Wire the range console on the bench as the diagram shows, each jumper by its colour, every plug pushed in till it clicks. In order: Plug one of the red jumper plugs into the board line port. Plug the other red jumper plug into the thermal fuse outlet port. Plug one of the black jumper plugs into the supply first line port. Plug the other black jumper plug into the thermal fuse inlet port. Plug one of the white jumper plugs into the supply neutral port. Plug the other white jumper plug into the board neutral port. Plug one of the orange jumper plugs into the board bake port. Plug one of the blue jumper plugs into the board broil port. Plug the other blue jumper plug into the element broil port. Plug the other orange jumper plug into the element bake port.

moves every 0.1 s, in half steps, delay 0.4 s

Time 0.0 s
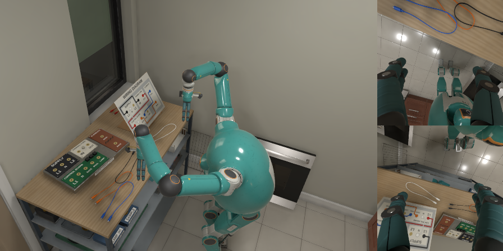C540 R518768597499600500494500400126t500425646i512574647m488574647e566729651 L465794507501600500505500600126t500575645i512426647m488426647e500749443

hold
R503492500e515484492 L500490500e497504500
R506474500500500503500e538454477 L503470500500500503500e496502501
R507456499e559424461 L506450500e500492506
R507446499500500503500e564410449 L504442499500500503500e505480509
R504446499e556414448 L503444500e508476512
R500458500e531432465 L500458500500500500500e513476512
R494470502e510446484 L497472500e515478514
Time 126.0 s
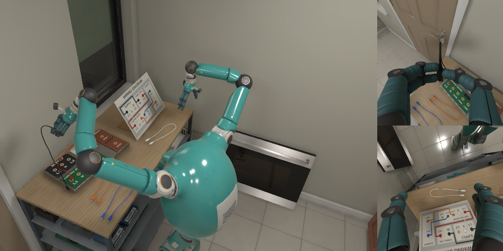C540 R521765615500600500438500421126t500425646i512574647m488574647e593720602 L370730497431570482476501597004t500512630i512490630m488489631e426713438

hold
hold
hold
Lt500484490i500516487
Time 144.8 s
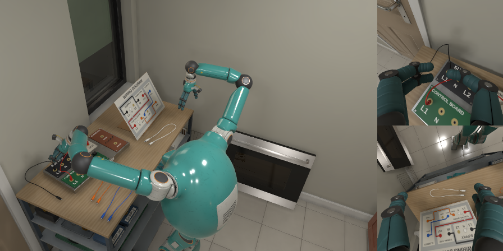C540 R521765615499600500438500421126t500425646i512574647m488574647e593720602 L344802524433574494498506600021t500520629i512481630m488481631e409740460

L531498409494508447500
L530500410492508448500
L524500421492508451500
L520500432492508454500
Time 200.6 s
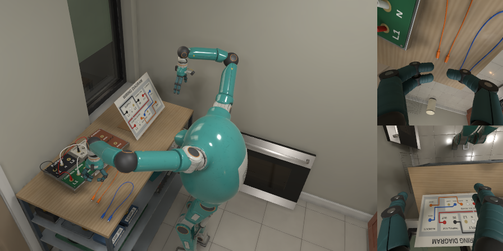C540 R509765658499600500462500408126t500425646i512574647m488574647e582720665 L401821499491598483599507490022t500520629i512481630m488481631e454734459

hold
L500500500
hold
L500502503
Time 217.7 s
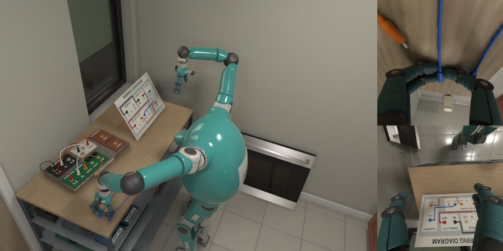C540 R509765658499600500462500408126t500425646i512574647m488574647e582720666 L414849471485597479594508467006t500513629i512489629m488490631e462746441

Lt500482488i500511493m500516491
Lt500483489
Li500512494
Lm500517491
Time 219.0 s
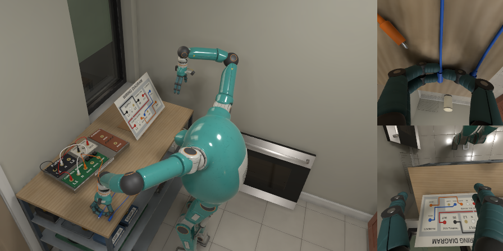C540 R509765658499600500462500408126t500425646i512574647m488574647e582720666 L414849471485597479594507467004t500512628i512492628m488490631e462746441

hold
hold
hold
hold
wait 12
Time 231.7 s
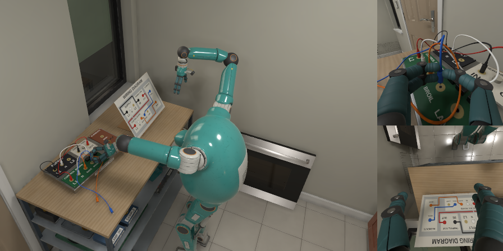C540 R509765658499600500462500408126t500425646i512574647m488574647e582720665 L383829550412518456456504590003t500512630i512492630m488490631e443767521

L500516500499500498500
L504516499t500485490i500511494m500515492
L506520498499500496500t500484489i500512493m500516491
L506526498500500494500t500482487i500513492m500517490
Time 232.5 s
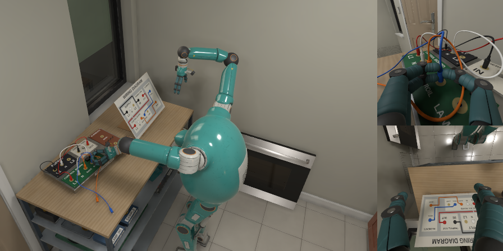C540 R509765658499600500462500408126t500425646i512574647m488574647e582720665 L384833550412514455455505589004t500512630i512492630m488491632e444773523

L504520499
L502512499497500497500
L502510499499500498500
hold
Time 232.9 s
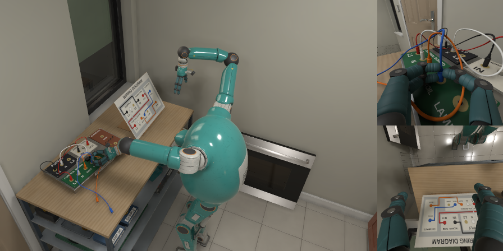C540 R509765658499600500462500408126t500425646i512574647m488574647e582719665 L384834550412515456456505590003t500512630i512493630m488491632e444773523

hold
hold
hold
Lt500486490i500508495m500512492
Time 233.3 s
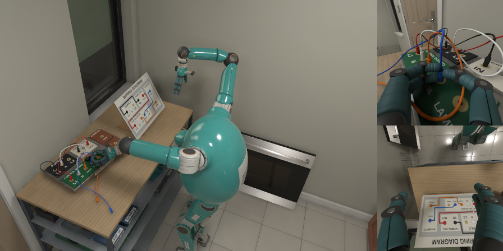C540 R509765658500600500462500408126t500425646i512574647m488574647e582720666 L384834550412515455456505590003t500512630i512493630m488491632e444773523

Lt500498497i500497499m500500497
Lt500507500i500490500m500492498
Lt500508501i500489501m500490499
Lt500509501i500491501
Lt500508501i500496501m500496501
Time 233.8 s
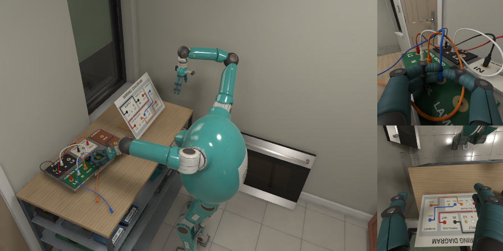C540 R509765658499600500462500408126t500425646i512574647m488574647e582720666 L384834550412515456456505590004t500512630i512492630m488491632e444773523

Lt500507500i500499500m500499500
Lt500507500
hold
L505506509
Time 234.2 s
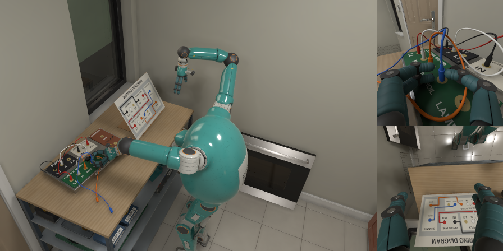C540 R509765658499600500462500408126t500425646i512574647m488574647e582720666 L384835549412515455455505589018t500517629i512482631m488482630e444773523

L535498525t500506502e511484530
L566482538499500496500t500505503e516464542
L560440532507498483500t500501502e504426510
L541406517513498470500t500497500
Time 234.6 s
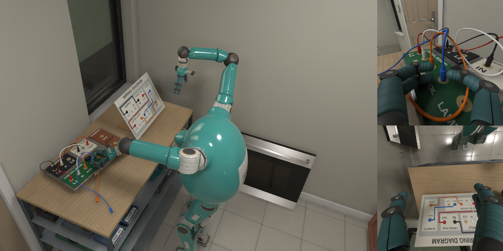C540 R509765658499600500462500408126t500425646i512574647m488574647e582720666 L384835549412515455456505589021t500519628i512481631m488481630e444773522

L529396506512504471500t500495499
L527406500509514476500
L530430495509522474500
L536452490511530467500
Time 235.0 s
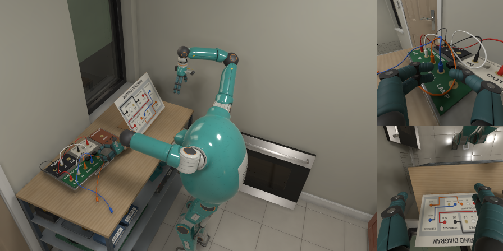C540 R509765659499600500462500408126t500425646i512574647m488574647e582720666 L395826556413524456456505590026t500524630i512481631m488481630e445764527

L541470483508534464500
L544476477507534462500e504462393
L543484470504532462500e509476391
L543488465501534462500
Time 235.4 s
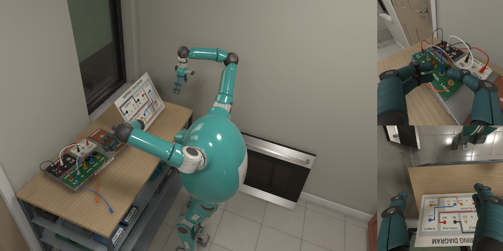C540 R509765658499600500462500408126t500425646i512574647m488574647e582720665 L402808556416545470469506595021t500520629i512481631m488481630e444743513

L542490457500534463500
L540494449497534463500
L538496440493534461500
L534500433491534463500
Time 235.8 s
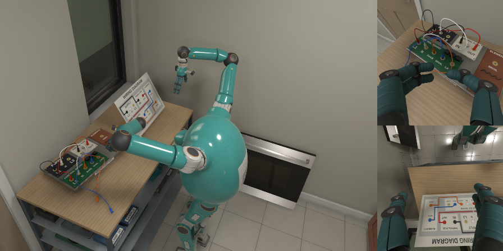C540 R509765658499600500462500408126t500425646i512574647m488574647e582720666 L412804551428569493497507600021t500520629i512481631m488481630e445734490

L530502428488534465500
L528506420484534464500
L521510412482534465500
L516514403481534466500
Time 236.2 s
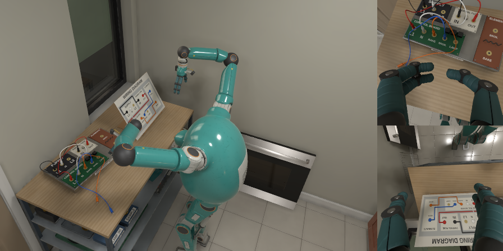C540 R509765658499600500462500408126t500425646i512574647m488574647e582720666 L421803539450586507524507597021t500520629i512481631m488481630e451731466

L511522394478534469500e536512453
L506528388475534469500
L499536389475532471500
L493550392475530474500
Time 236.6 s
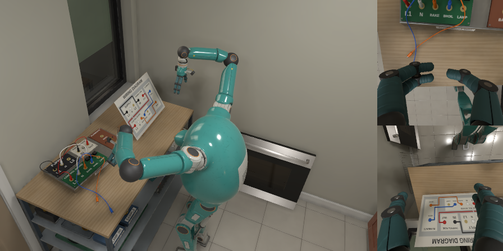C540 R509765658499600500462500408126t500425646i512574647m488574647e582720666 L428804521475597507550507586021t500520629i512481631m488481630e461734448

L487560397476528479500
L485572407477526483500
L486586427481522487500
L486592448486516493500e476516515
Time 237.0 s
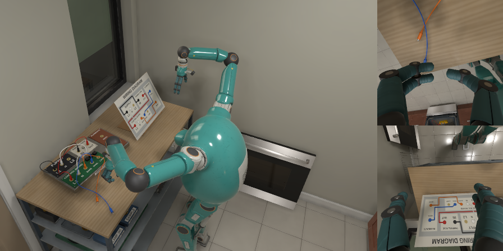C540 R509765658499600500462500408126t500425646i512574647m488574647e582719665 L429810499496600495569507572021t500520629i512481631m488481630e468737439

L489584470492508497500e476518515
L494566487e481518512
L499538496e490510506
L500512500
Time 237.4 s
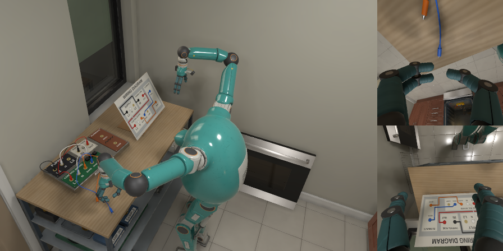C540 R509765658499600500462500408126t500425646i512574647m488574647e582719665 L426828477508597478583506555021t500520629i512481631m488481630e467742437

hold
hold
L499516511501496502500
L499532520503492500500
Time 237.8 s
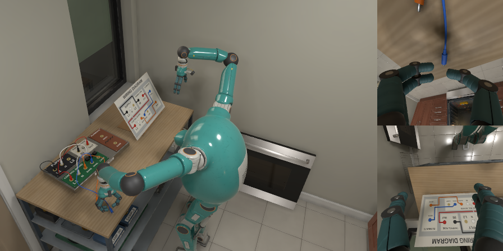C540 R509765658499600500462500408126t500425646i512574647m488574647e582720666 L425840474508597475584507554021t500520629i512481631m488481630e463745440

L498536515503494500500
L497532508
L500528503
L501522502
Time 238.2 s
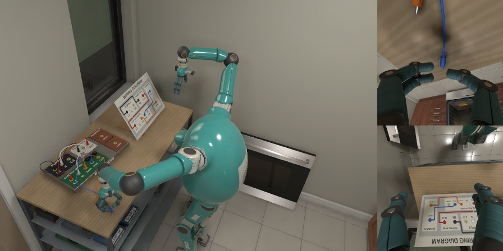C540 R509765658499600500462500408126t500425646i512574647m488574647e582720665 L425842476508597476583507555021t500520629i512481631m488481630e462746441

L500512500
hold
Lm500502499
Lt500497499i500503500m500504499
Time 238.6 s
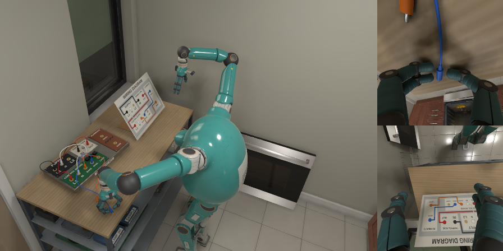C540 R509765658499600500462500408126t500425646i512574647m488574647e582720665 L425849478508597477582507557021t500520629i512481630m488481630e459749443

Lt500493497i500506498m500507497
Lt500488494i500511496m500511495
Lt500485492i500513495m500513494
Lt500489495i500510497
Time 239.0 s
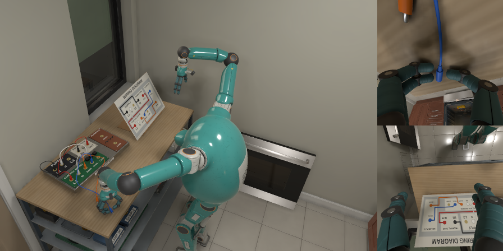C540 R509765658499600500462500408126t500425646i512574647m488574647e582720665 L425849478508597477582507557020t500519628i512481629m488482630e459749444

Lt500487493i500509497m500512495
Li500510496m500513494
Lt500486492i500511496m500514494
Lt500486491m500515493
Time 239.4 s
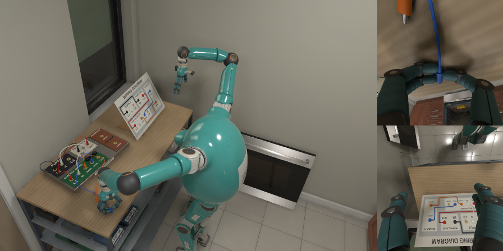C540 R509765658499600500462500408126t500425646i512574647m488574647e582720665 L425850478508597477582507557006t500512626i512490626m488488628e458749444

Lt500485491
hold
Lt500484490i500512495m500516492
hold
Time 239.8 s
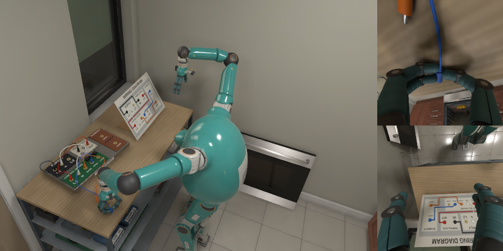C540 R509765658499600500462500408126t500425646i512574647m488574647e582720665 L425850478508597477582507557005t500511627i512491627m488488629e458749444

L501482502
L504444507500498500500
L504408523500490500500
L508398546500478500500t500487492i500509496m500513494e507464508
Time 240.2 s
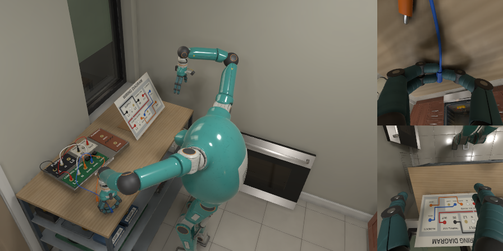C540 R509765658499600500462500408126t500425646i512574647m488574647e582720665 L425849478508597477582507557004t500511628i512491628m488488630e458749444

L511408570499470498500t500486491i500510495m500514493
L507420590499466498500t500484488i500512493m500515491
L503436601499466498500t500482487i500514492m500517490
L501450611500466500500t500483488i500512493m500516491
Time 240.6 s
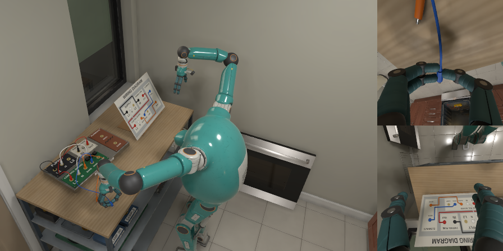C540 R509765658499600500462500408126t500425646i512574647m488574647e582720665 L426836481509597478579507561004t500511629i512491629m488489631e461746442

L498460613500468500500t500486491i500509495m500513493e459480581
L494468617502472499500e462480590
L488474620501474502500
L484480618503476503500
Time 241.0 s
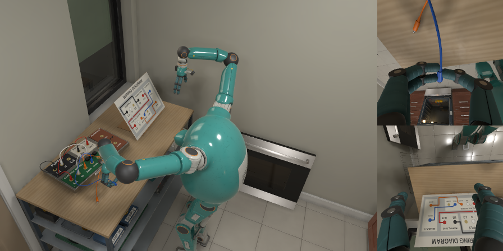C540 R509765658500600500462500408126t500425646i512574647m488574647e582719665 L427819502515597480561507579004t500511630i512492630m488489631e456739450

L479484619506478510500
L477488616510482520500t500485490i500510494m500514492
L472490617512484532500t500486491m500513493e497484575
L470494617514486541500t500485490i500511494m500515492e502480575
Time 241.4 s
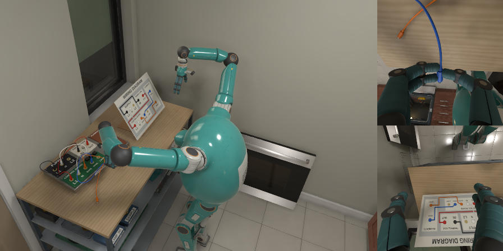C540 R509765658499600500462500408126t500425646i512574647m488574647e582720666 L425812528518597484543507590004t500511630i512492630m488489631e448736470

L466498613514490543500i500510494m500514492e505484570
L462502608515494548500t500484489i500512493m500515491
L459504599515498548500t500482487i500513492m500517490
L457504594515502551500t500481486i500514491m500518489
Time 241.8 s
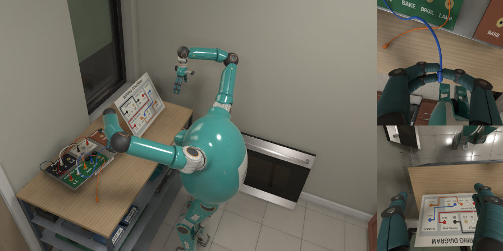C540 R509765658499600500462500408126t500425646i512574647m488574647e582720665 L419810554502600492528507596004t500511630i512492630m488489631e444734488

L455508585514504552500
L454510578514504552500
L453516571514502549500
L453520562514502549500
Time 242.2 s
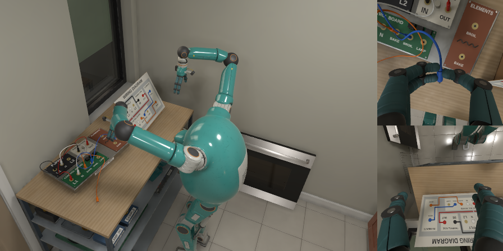C540 R509765658499600500462500408126t500425646i512574647m488574647e582720665 L410810577468595502522505597004t500511630i512492630m488489632e446732505

L451524556514502552500
L451526551514502552500
L455534542512502550500
L457540533512502548500
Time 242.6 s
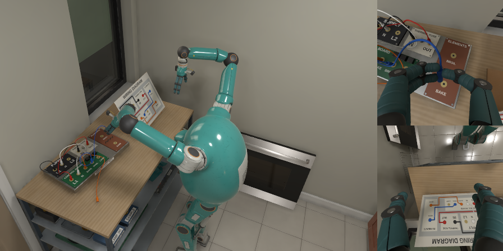C540 R509765658499600500462500408126t500425646i512574647m488574647e582720665 L400813595436576511522504597003t500511630i512492630m488489631e448735519

L466546522511502543500
L479550513509502535500e513576536
L490538504505502524500
L496518501t500484489i500512493m500515491
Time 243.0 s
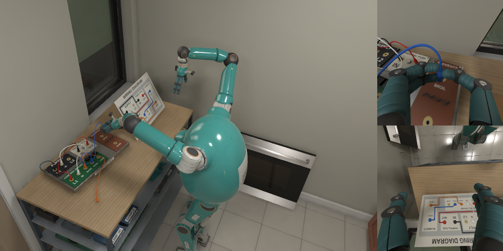C540 R509765658499600500462500408126t500425646i512574647m488574647e582720665 L389818606413546519522502598003t500511630i512492630m488489631e450746533

Lt500486490i500510494m500513492
hold
L500502497500500500500
hold
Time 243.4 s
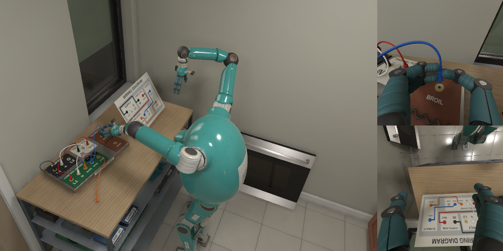C540 R509765658499600500462500408126t500425646i512574647m488574647e582720665 L385826608406525522523502597003t500511630i512492630m488489631e453761541

hold
hold
L498506501500500506500
L498512504501500510500
L500516503499500511500
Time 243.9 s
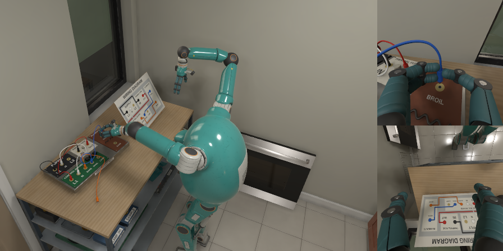C540 R509765658499600500462500408126t500425646i512574647m488574647e582720665 L385827608406524522523501597003t500511630i512492630m488489631e453763541

L498512501499500511500
L500514500501500507500
L500518500
L501520502
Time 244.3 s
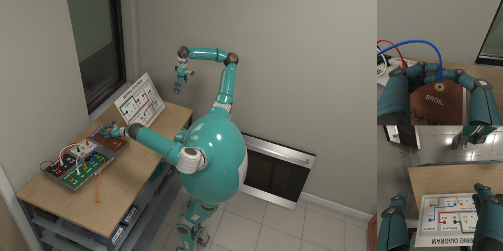C540 R509765658499600500462500408126t500425646i512574647m488574647e582720665 L385828609404520522523502597003t500511630i512492630m488489631e453765542

L500518500
L502518499499500498500
L504522499t500484489i500511493m500515491
L507526499499502496500t500483487i500513492m500516490
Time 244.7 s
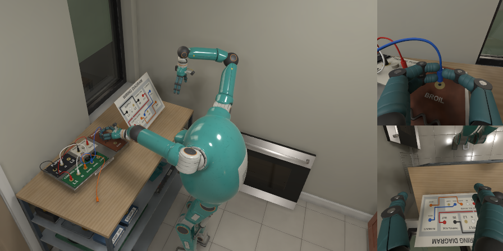C540 R509765658499600500462500408126t500425646i512574647m488574647e582720665 L385832609404516522523503597003t500511630i512492630m488489631e455770543

L509530498498502494500t500481486i500514491m500518489
L509536498496502493500
L510540496
L509534498
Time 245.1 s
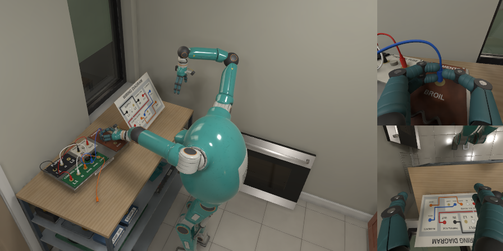C540 R509765658499600500462500408126t500425646i512574647m488574647e582720665 L385834609404515522523503597004t500511630i512492630m488489631e455773544

L509532498
L504520499499500496500
L502510499500500497500
L500508500500500500500
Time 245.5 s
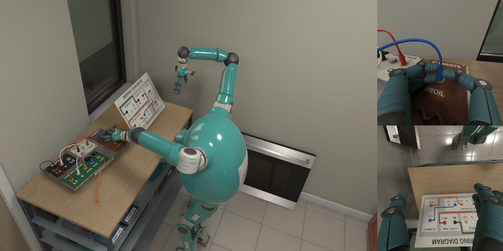C540 R509765658500600500462500408126t500425646i512574647m488574647e582719665 L385835609404516522523504597004t500511630i512492630m488489632e455774543

hold
hold
hold
Lm500518489
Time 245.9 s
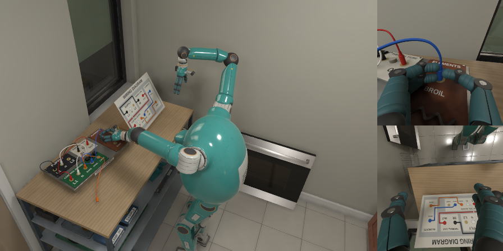C540 R509766658500600500462500408126t500425646i512574647m488574647e582720665 L385835609404517522523503597004t500511630i512492630m488489632e455774543

Lt500487490i500509494m500512492
Lt500499497i500498499m500501497
Lt500507500i500491500m500493499
Lt500509501i500489501m500492500
Lt500509500i500490501m500492500
Lt500504499i500495500
